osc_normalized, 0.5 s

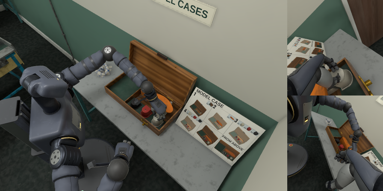R 308 -280 271, 0 0 -100, 34 94 0, 76, tips 15 1 125, 21 92 126, 4 93 126, -12 93 122, -27 92 108. L 575 -52 119, 1 -1 -100, -49 87 -1, 15, tips 16 -32 123, 23 -62 125, 6 -63 124, -10 -40 66, -22 -39 59. Base. Camera 321 -561 1122, 18 56 -81, 95 -30 0

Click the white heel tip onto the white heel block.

[0.000, 0.000, 0.000, 0.000, 0.000, 0.000, -0.59, 0.000, 0.000, 0.000, 0.000, 0.000, 0.000, 0.000, 0.000, 0.000, 0.000, 0.000, 0.000, 0.000, 0.000, 0.000, 0.004, 0.000, -0.068, 0.003, 0.007, 0.004, 0.47, -0.003, 0.022, 0.005, -0.002, -0.007, 0.003, 0.000, 0.000, 0.000, 0.000, 0.000, 0.000, 0.000, 0.000, 0.000, 0.000, 0.000, 0.000]
